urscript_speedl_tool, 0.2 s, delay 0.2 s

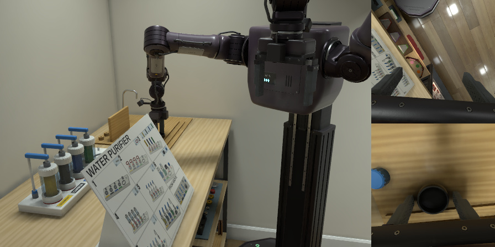R -135 556 1513, 0 100 0, 27 0 96, 71. L 207 185 735, 0 100 0, 68 0 -73, 110. Base. Camera 1363, -1 32 95, 100 2 0

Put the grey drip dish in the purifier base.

speedl(in_tool([0.002, -0.003, 0.000, 0.00, -0.01, 0.00]), a=5) # right
rq_move(152) # right
speedl(in_tool([0.000, 0.000, 0.000, 0.00, 0.00, 0.00]), a=5) # left
rq_move(0) # left
set_base([0.000, 0.000, 0.00])
